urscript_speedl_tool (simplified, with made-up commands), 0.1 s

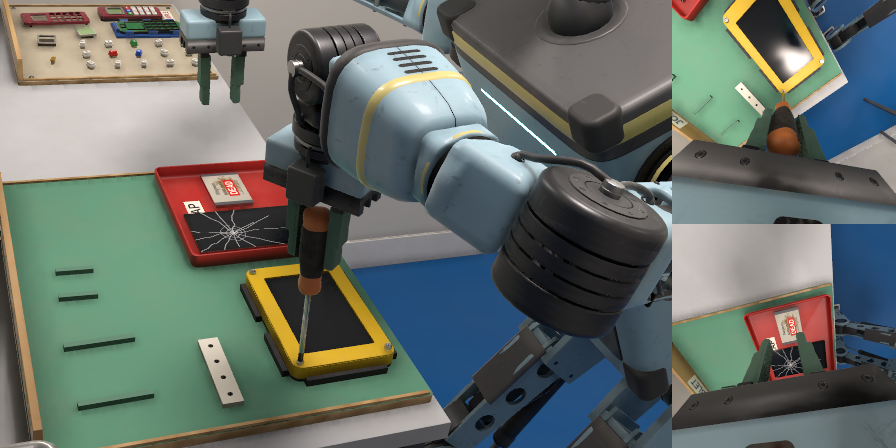R -100 545 1231, 2 100 2, 93 -2 36, 34. L 43 518 803, 2 100 3, 87 -1 -50, 33. Base. Camera 708, 7 52 85, 99 -13 0

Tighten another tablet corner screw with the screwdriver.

right: speedl(in_tool([0.000, 0.000, 0.000, 0.00, 0.00, 0.00]), a=5)
right: rq_move(176)
left: speedl(in_tool([0.047, 0.028, -0.039, 0.04, 0.01, -1.69]), a=5)
left: rq_move(255)
set_base([0.000, 0.000, 0.00])
